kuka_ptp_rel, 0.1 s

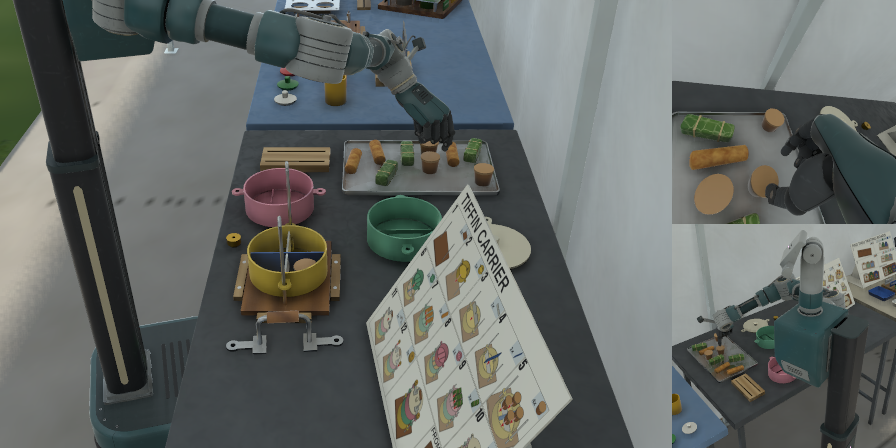R joints 79 29 -105 83 43 -79 124, 646 -144 80, 13 7 -99, 59 -81 2, 24, tips 15 19 124, 15 74 125, 6 43 74, -10 40 66, -22 39 60. Torso joints 772. Base. Camera 109 -1469 867, 19 79 -58, 97 -24 -1

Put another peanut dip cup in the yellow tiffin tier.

PTP_REL {A1 -0.04, A2 -0.47, A3 0.08, A4 -0.49, A5 0.06, A6 -0.31, A7 0.16}
